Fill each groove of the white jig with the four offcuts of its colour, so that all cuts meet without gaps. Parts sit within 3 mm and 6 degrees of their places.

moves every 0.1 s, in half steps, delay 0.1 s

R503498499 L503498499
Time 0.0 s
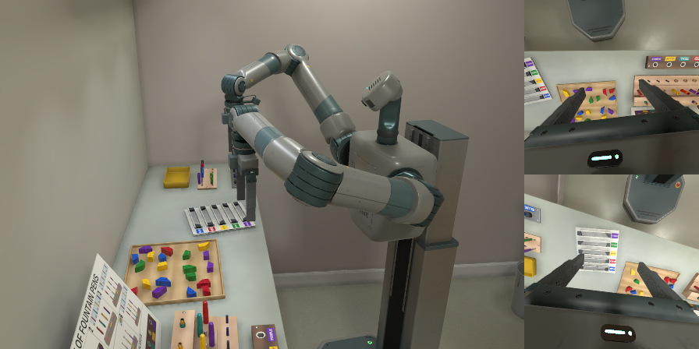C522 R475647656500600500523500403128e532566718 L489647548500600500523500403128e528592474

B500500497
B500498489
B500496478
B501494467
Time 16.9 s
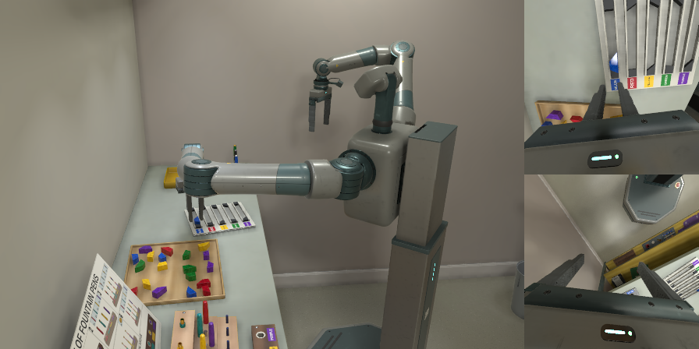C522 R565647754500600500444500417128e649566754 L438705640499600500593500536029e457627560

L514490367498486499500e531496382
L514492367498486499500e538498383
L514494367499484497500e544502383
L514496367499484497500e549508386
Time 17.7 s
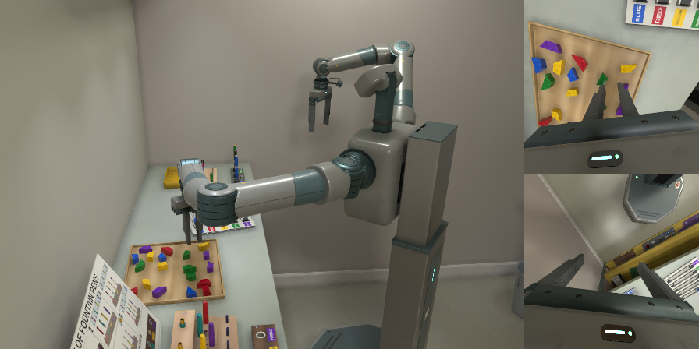C522 R565647754500600500444500417128e649565755 L442703595499600501586500551029e472628518

L516496368498484499500
L513496368500484500500
L514498367500484500500
L514500367498486499500
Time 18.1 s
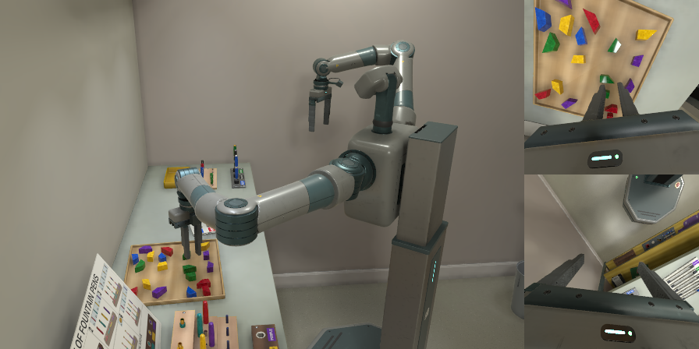C522 R565647754500600500444500417128e649566754 L444703575500600500581500558029e485632501

L516502368498486499500
L514504376498486499500
L512506390500488500500
L509510413497490501500
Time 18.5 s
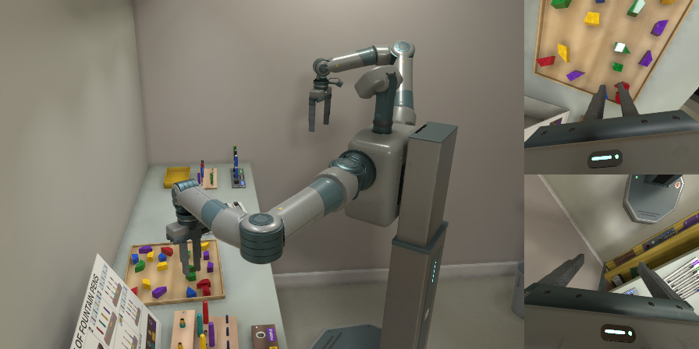C522 R565647754500600500444500417128e649566754 L446704551500600500576500565029e500635487

L508516439497492501500
L506518465
L504518482500498500500
L504514493
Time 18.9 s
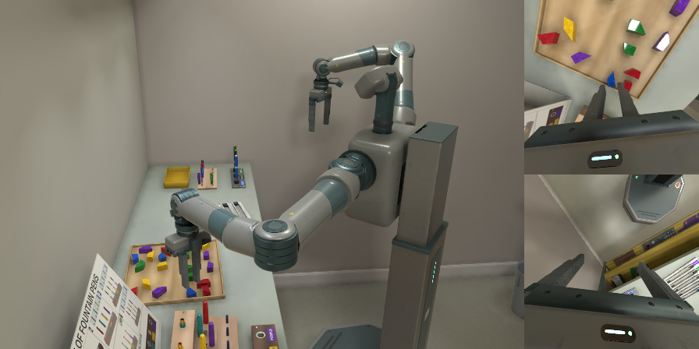C522 R565647754500600500444500417128e649566754 L447707541500600500573500568029e508637482

hold
hold
L502498501
hold
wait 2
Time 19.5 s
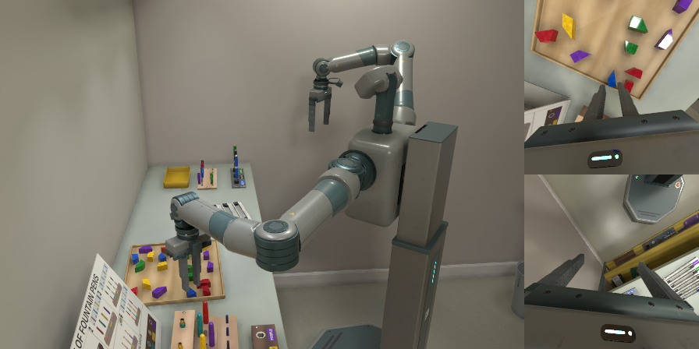C522 R565647754500600500444500417128e649566754 L447708540500600500573500569029e509637482

hold
L504498502
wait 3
L501512503
L503524504
L503534504
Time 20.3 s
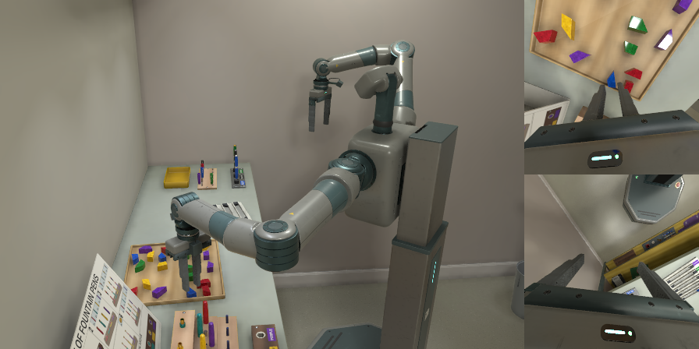C522 R565647754500600500444500417128e649566754 L447709541500600500573500569029e509637482

L504534502
L502524501
L503514499
hold
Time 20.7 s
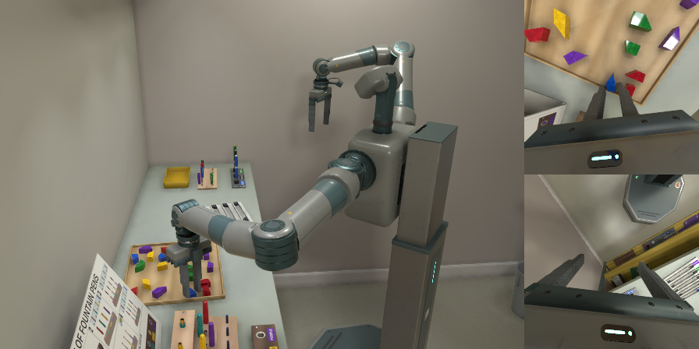C522 R565647754500600500444500417128e649566754 L448715541500600500573500569029e508637482

hold
hold
L502498501500500500471
hold
hold
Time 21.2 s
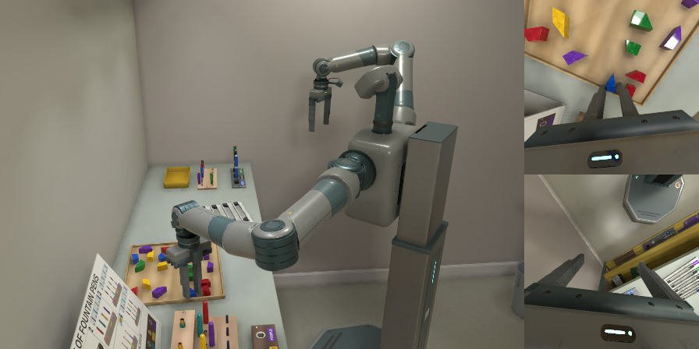C522 R565647754500600500444500417128e649566754 L448715541500600500573500569019e508637482

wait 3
L503486499
L503474499
L503458499
L503450504500502500500e501506503
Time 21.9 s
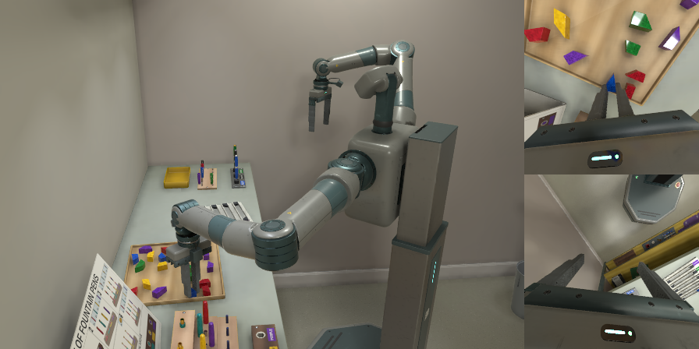C522 R565647754500600500444500417128e649566754 L447714541500600500573500569019e508637482

L501454516500512500500
L498464530500526500500
L496478554498544499500
L493484572498560499500
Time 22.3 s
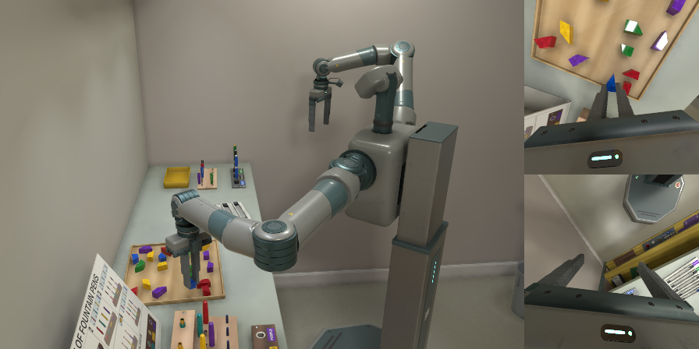C522 R565647754500600500444500417128e649566754 L447707543500600500577500564019e507637483

L492486590500572500500
L492488598500580500500
L492490603502584501500
L491490605502586501500
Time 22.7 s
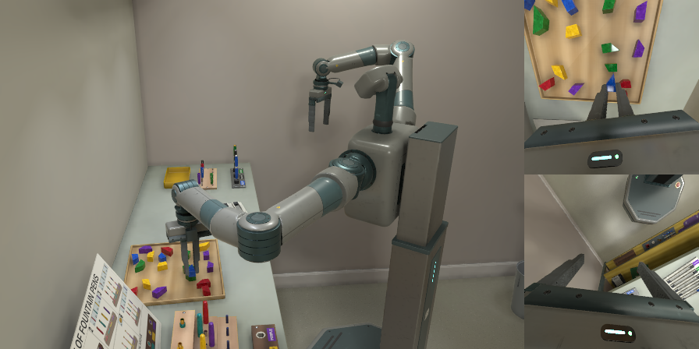C522 R565647754500600500444500417128e649566754 L446705556500600499595500530019e497635490

L491492605502586501500
L491494605500586500500
L491494605500586500500e430480579
L491494605500586500500e434476579
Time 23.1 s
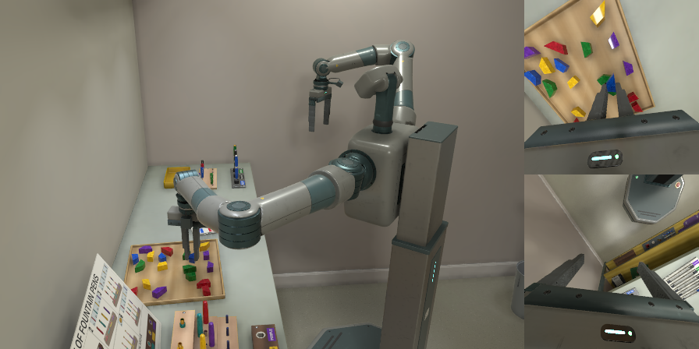C522 R565647754500600500444500417128e649566754 L444704574500600500598500480019e485632500

L491494605502586501500
L491494605502586501500
L489494604502586501500
L491496605500586500500
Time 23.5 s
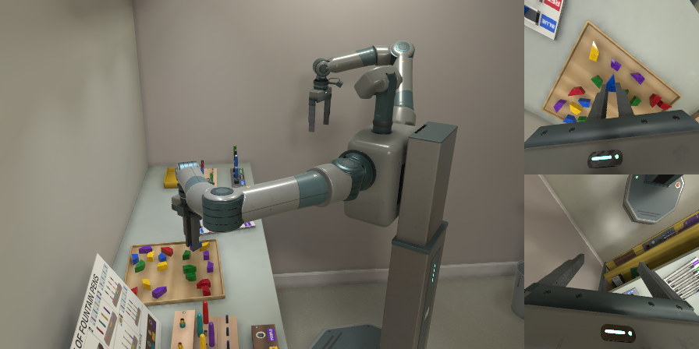C522 R565647754500600500444500417128e649566754 L442703590500600500580500440019e475629514

L489496604500586500500
L491494605500586500500
L491496605502586501500
L491496605502586501500e461492601
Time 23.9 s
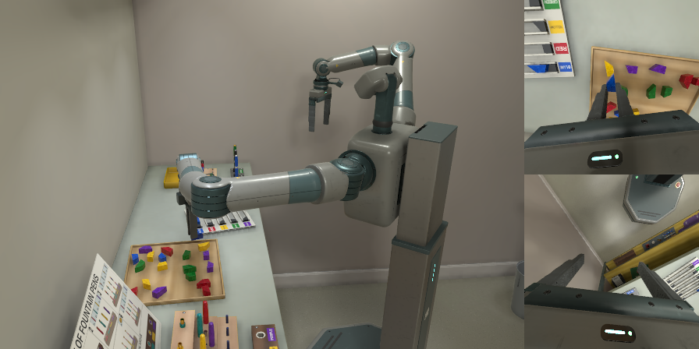C522 R565647754500600500444500417128e649566754 L439703610500600499535499406019e466627529

L489496604502586501500e466490601
L490496602500586500500
L490496602500586500500
L492496603502586501500
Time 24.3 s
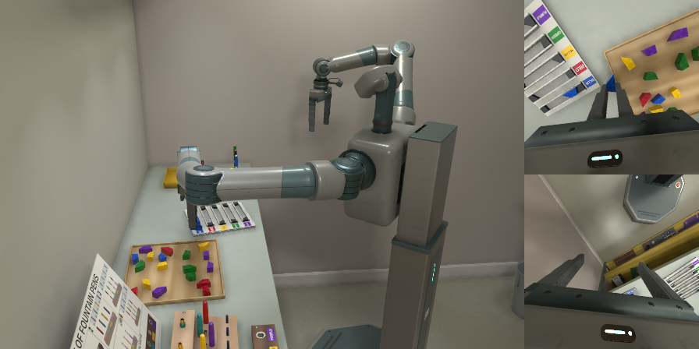C522 R565647754500600500444500417128e649566754 L438702625500600500491500400019e460626546

L492498603502586501500
L491498605502586501500
L489498604501586503500
L490500602501584503500
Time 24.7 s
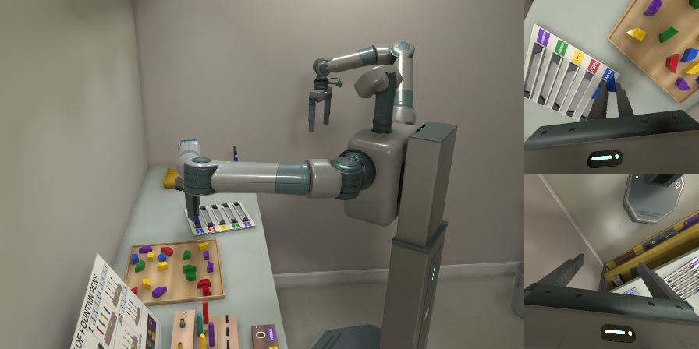C522 R565647754500600500444500417128e649566754 L435702645501600500439500421019e456627563

L491502591501576503500e500500596
L493504577502566501500e502504588
L494506557502548501500e501528565
L498508537502532501500e499556542
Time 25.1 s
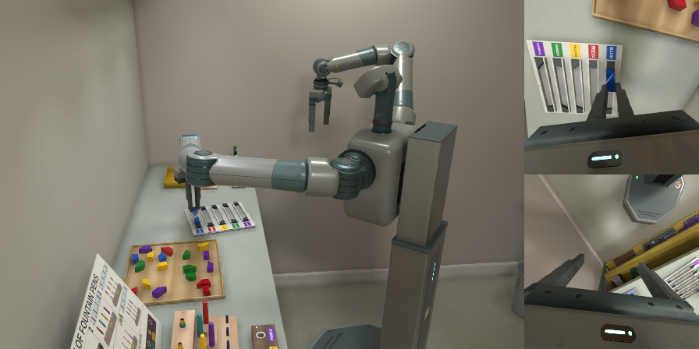C522 R565647754500600500444500417128e649566754 L434703661500600500410500456019e456627579

L498512517502518501500e500552522
L500514504e500538513
L501510498e500516504
hold
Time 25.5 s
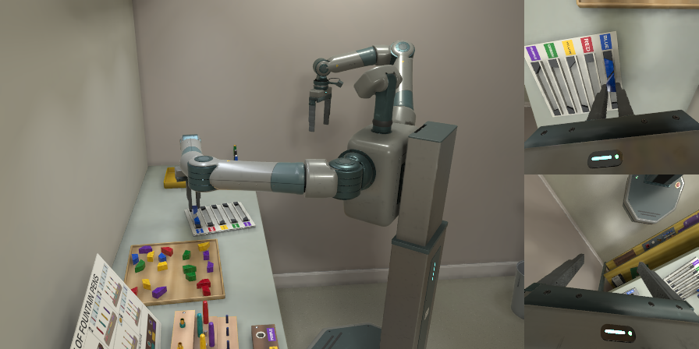C522 R565647754500600500444500417128e649566754 L433705666500600500405500470019e456634584

L501500498
hold
hold
hold
hold
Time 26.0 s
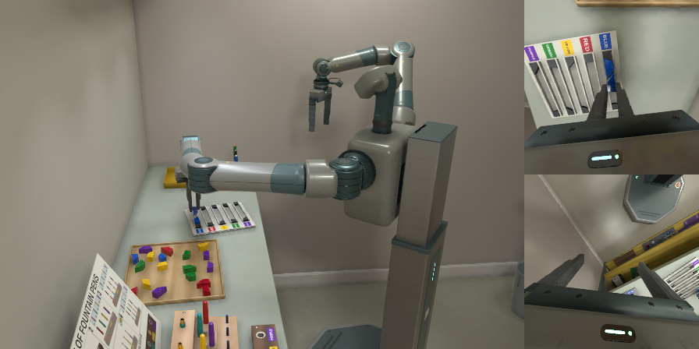C522 R565647754500600500444500417128e649566754 L433706666500600500405500470019e456635584

hold
L502498496
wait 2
L500508496e498492508
L500516496e499490506
L498524495e498492508
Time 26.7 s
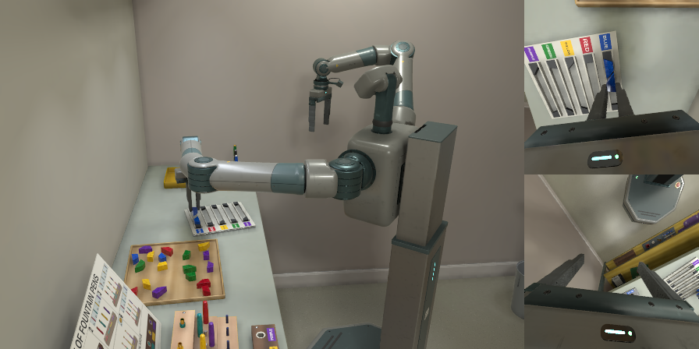C522 R565647754500600500444500417128e649566754 L433706666500600500405500470019e456635584

L500528496500498500500e498500508
L500528496e499506511
L502524496
L504518497
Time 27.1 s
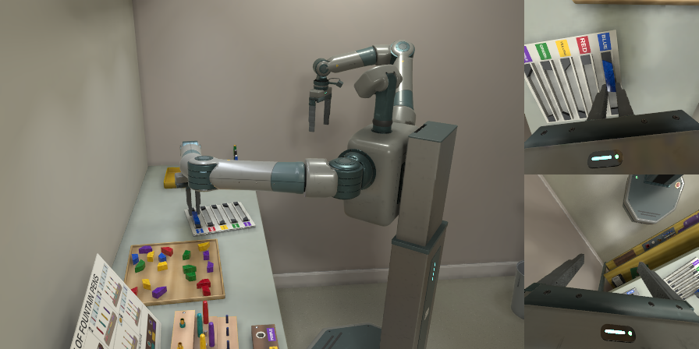C522 R565647754500600500444500417128e649566754 L433711665500600500405500469019e456634584

Re493500501 L503514495500502500500e501524503
Le500526504
hold
L501498498
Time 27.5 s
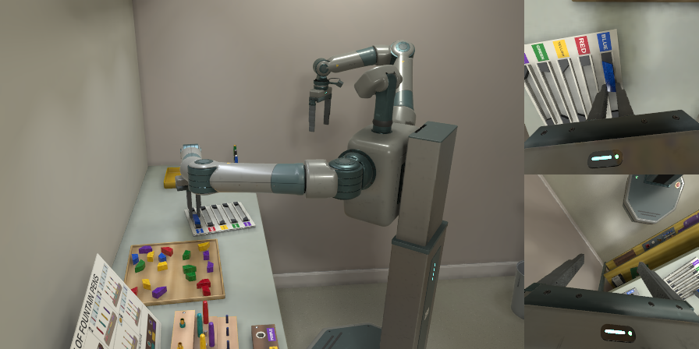C522 R565647754500600500444500417128e649566754 L433714665501600500405500470019e456636584

hold
hold
L501498498499500502517
hold
hold
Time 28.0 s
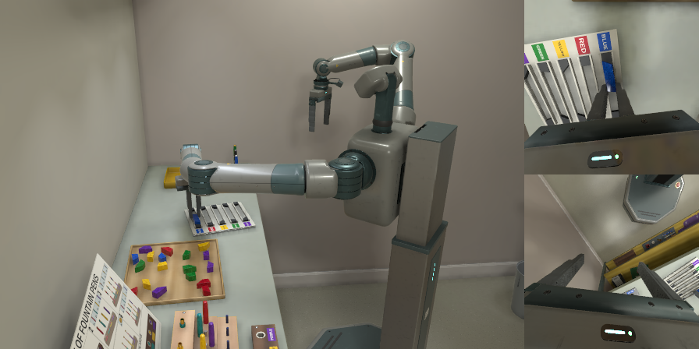C522 R565647754500600500444500417128e649566754 L433714665500600500405500470034e456637584

hold
L501488498
L501468498
L499456493500494500500
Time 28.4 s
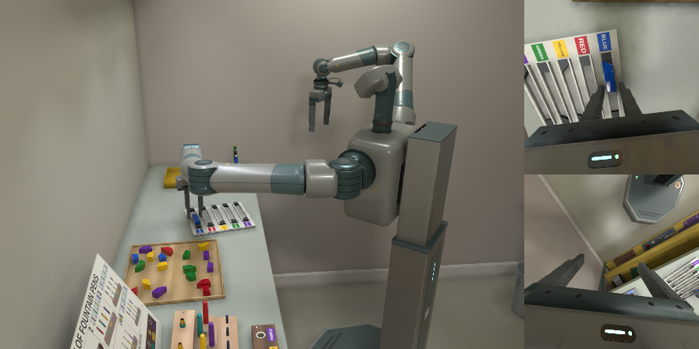C522 R565647754500600500444500417128e649566754 L433713665500600499405499470036e456637584

L495458484500482500500
L486466469501464498500
L478476454501446498500
L469482440500432500500
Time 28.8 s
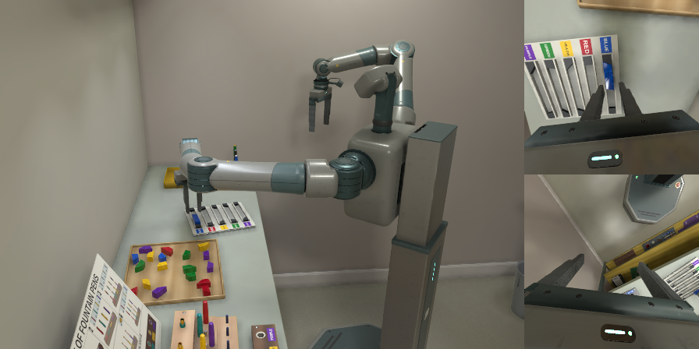C522 R565647754500600500444500417128e649566754 L432707663500600499408500461036e456634582

L464486433500420500500
L461486430500414500500
L460488427500412500500
L461492425500412500500
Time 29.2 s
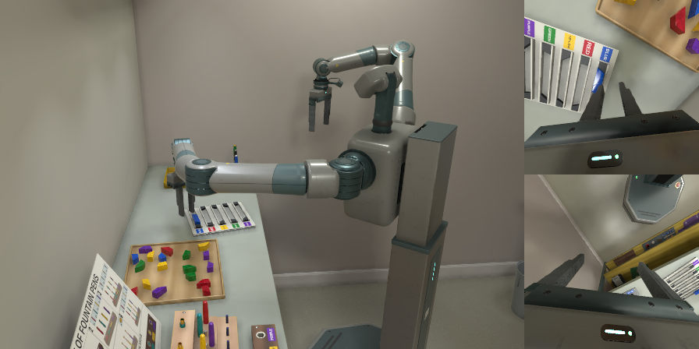C522 R565647754500600500444500417128e649566754 L426704653500600500433500426036e456633573

L461494425499412502500e503492453
L463494426499412502500
L463494426499412502500
L463496426500410500500
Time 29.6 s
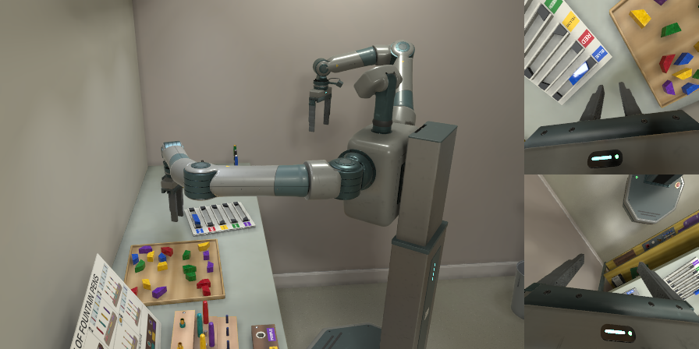C522 R565647754500600500444500417128e649566754 L419703641500600499478499402036e456632564

L462498428500410500500
L460498427500410500500
L462496428500412500500
L461496425500412500500
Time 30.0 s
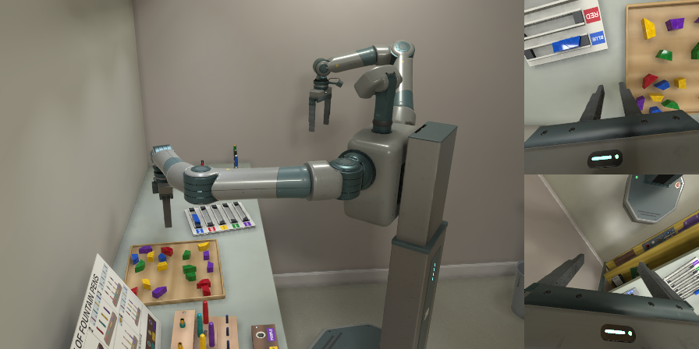C522 R565647754500600500444500417128e649566754 L413703628500600500530499405036e457632556

L463496426500412500500
L463498426499412502500
L462498428499412502500e506498474
L462498428499410502500e505498476
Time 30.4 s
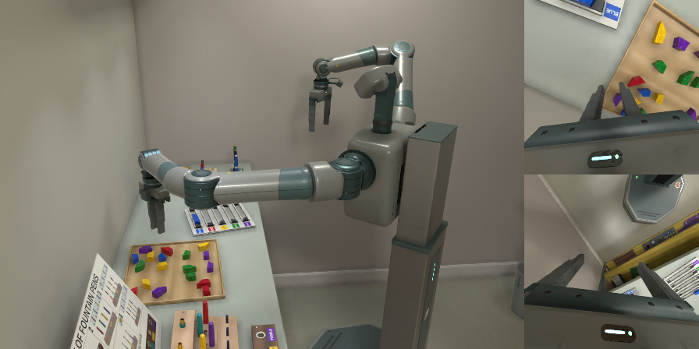C522 R565647754500600500444500417128e649566754 L406703616501600500574499432036e459632549

L462498428499410502500e506498478
L462500428500410500500e509500478
L462502428500412500500
L463502430499418502500
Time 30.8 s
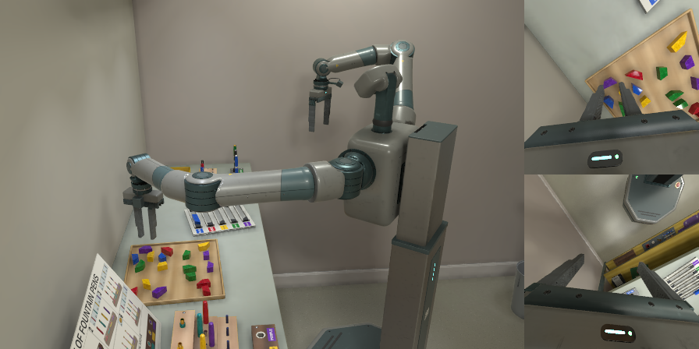C522 R565647754500600500444500417128e649566754 L399703604500600500598499479036e460632544

L467504439499426502500
L476510453499442502500
L483516467499458502500
L490518479499476502500
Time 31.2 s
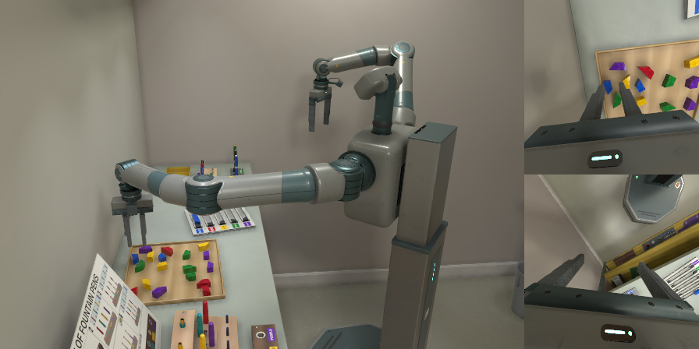C522 R565647754500600500444500417128e649567754 L394704594501600500598500519036e461632542

L496518489
L500514496500496500500
hold
hold
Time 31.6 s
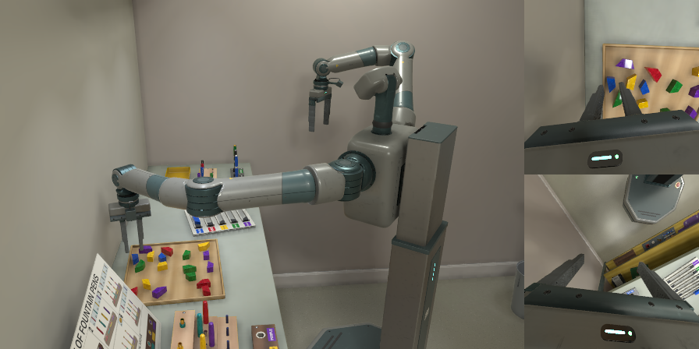C522 R565647754500600500444500417128e649567754 L392708591500600499594500533036e461634541

hold
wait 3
L504496500
hold
hold
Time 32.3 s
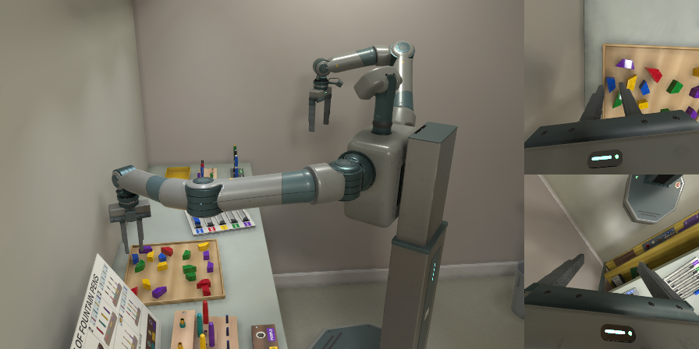C522 R565647754500600500444500417128e649567754 L392708591500600499594500534036e461634541

hold
L502512501
L502526501
L502536501
L503534499
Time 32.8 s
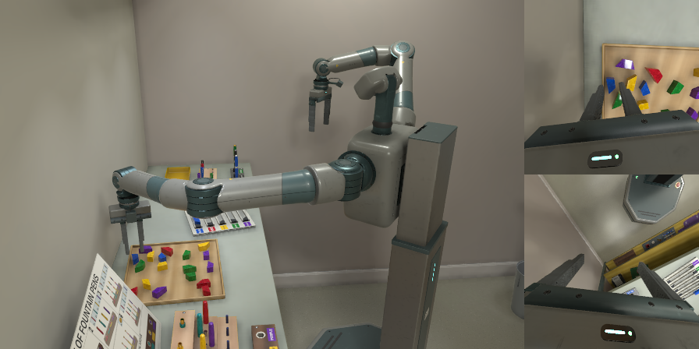C522 R565647754500600500444500417128e649567754 L392710591500600499594500534036e461635541

L503526499
L503514499
hold
hold
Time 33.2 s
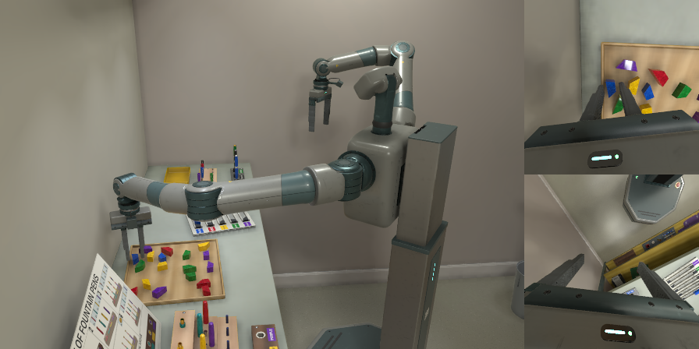C522 R565647754500600500444500417128e649567754 L392715591500600499594500534036e461637542

L502498501502500501464
hold
L503498499
hold
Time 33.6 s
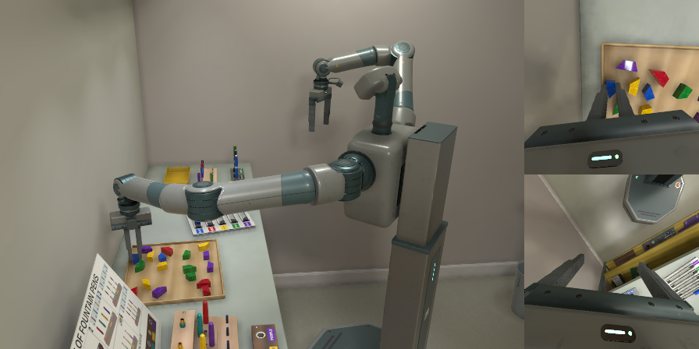C522 R565647754500600500444500417128e649567754 L392715591500600500594500534019e461637541

hold
hold
L503486499
L503474499
L502456501
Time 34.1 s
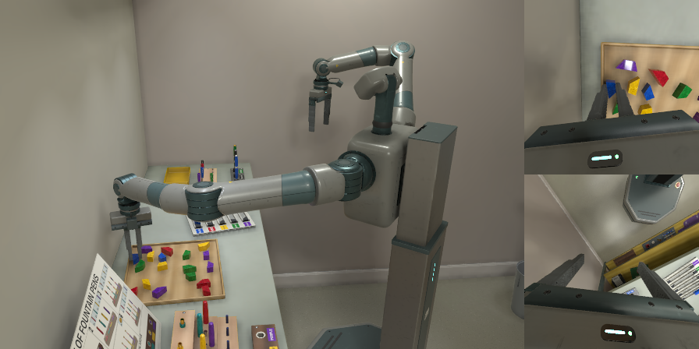C522 R565647754500600500444500417128e649567754 L392715591500600500594500534019e461637541

L504448502499498502500
L508452511500488500500
L514466522498474499500
L520476541500456500500
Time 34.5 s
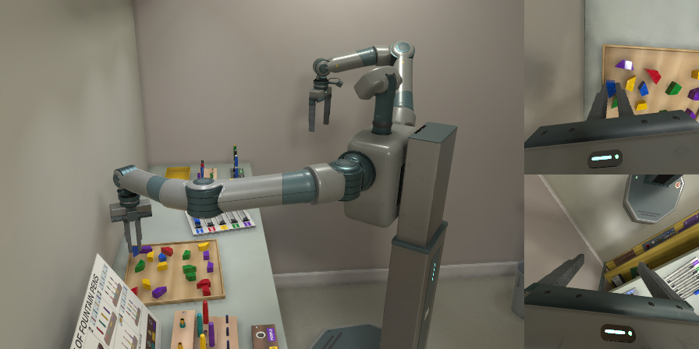C522 R565647754500600500444500417128e649567754 L392708591500600500594500535019e461634540

L528482556500442500500
L534486566500428500500e490490529
L540488573500420500500e490488533
L541490576500414500500e491486536
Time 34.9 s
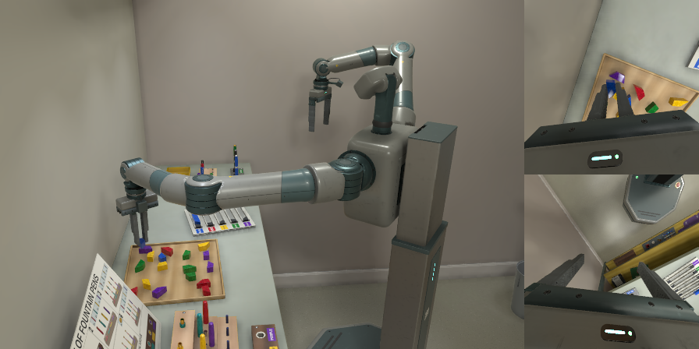C522 R565647754500600500444500417128e649566754 L397704601500600500575500566019e460633543

L542494578500414500500e489496541
L542492578500412500500e491498540
L539492579500412500500e491494545
L540494578502412501500e491494545
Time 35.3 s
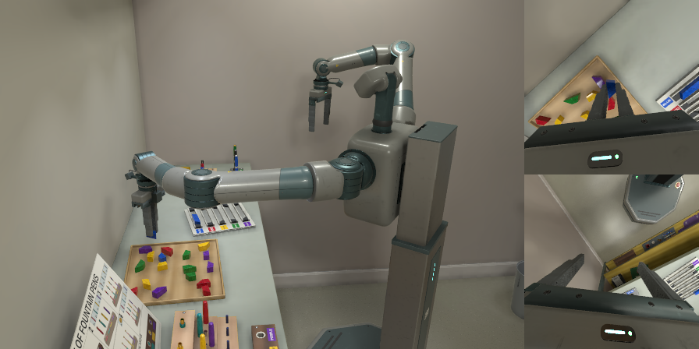C522 R565647754500600500444500417128e649566754 L403703614500600499533501594019e459631549

Re495500502 L540494578502414501500e490498548
L540494578500414500500
L540494578501412498500
L540498578501412498500
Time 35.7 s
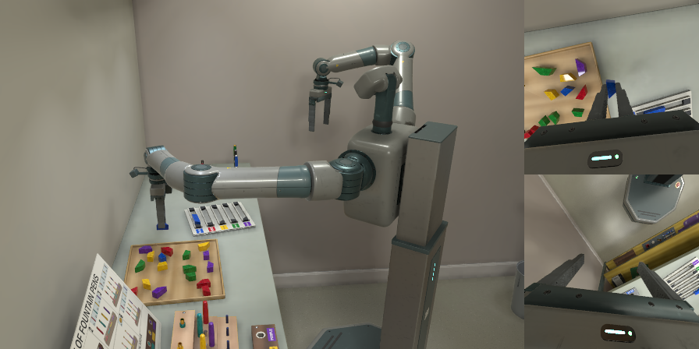C522 R565647754500600500444500417128e649566754 L410703628500600500483500599019e457630556

L540496578500412500500
L540494578500412500500
L540494578500412500500
L541494576502412501500
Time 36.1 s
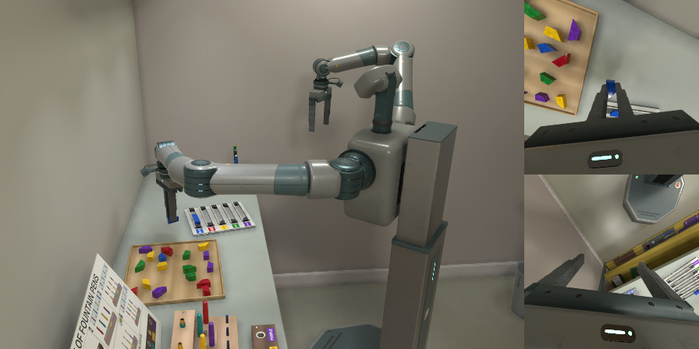C522 R565647754500600500444500417128e649566754 L416703641500600499437501577019e456630565

L540496578502414501500
L540496578500414500500e500492567
L540498578500412500500
L540498578500412500500
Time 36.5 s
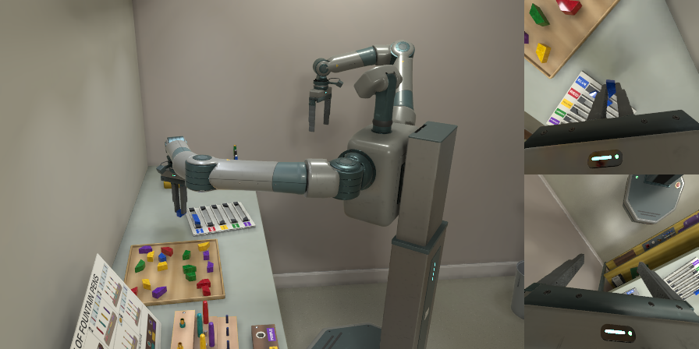C522 R565647754500600500444500417128e649566754 L422702653500600500410500543019e456629575

L542502574500418500500e505492572
L542504565501442498500e509454571
L531504542501464498500e517410562
L510496516500478500500e525382554
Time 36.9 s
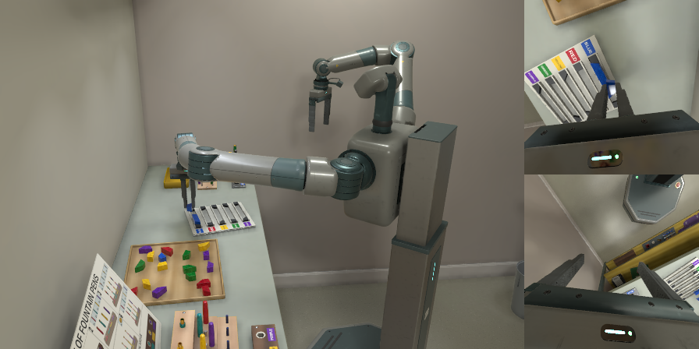C522 R565647754500600500444500417128e649566754 L429703667501600499400501495019e456626586

L497494501501482503500e525396544
L494494499501484503500e524424538
L499498502502486501500e519450534
L504500506500488500500e520460541
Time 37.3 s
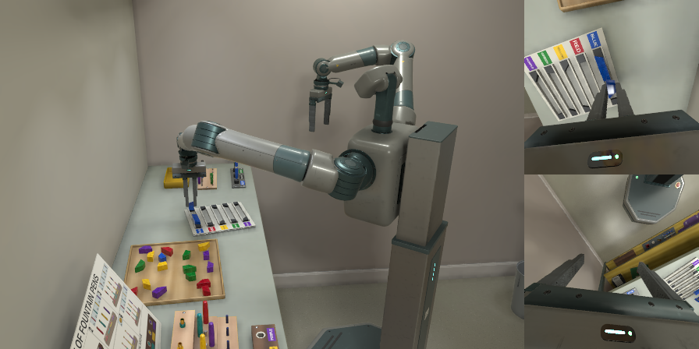C522 R565647754500600500444500417128e649566754 L430703668500600500401500485019e460609593

L507500508500488500500e521462544
L506498510500488500500e524462547
L508500511500486500500e526462551
L508504511500484500500e529464559
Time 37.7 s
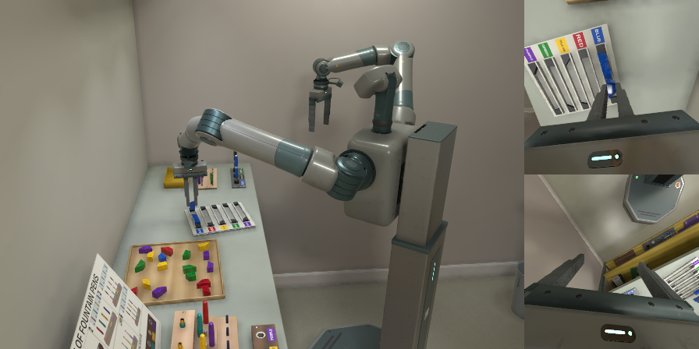C522 R565647754500600500444500417128e649566754 L430703670500600500403500477019e464601599

L506508510500486500500e525476550
L503512504e513494533
L500510500e503508517
L500508496500498500500e499510506
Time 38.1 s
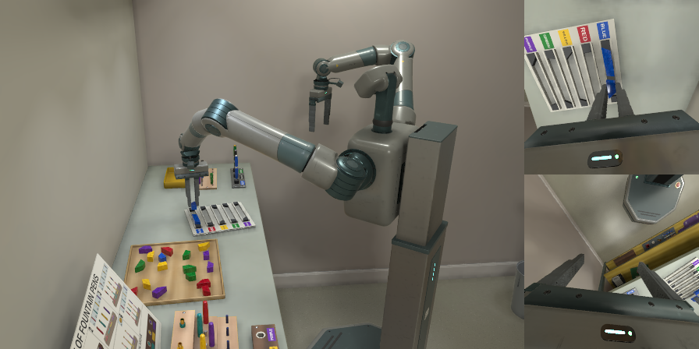C522 R565647755500600500444500417128e649566754 L431705672500600500404500471019e468595607

Le498510504
hold
hold
hold
L501498498
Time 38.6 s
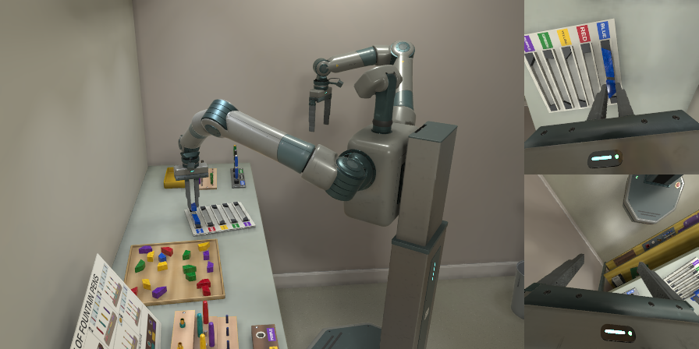C522 R565647754500600500444500417128e649566754 L431706672500600500405500470019e468596607

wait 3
L500508496
L500516496
L500526496
L501528498
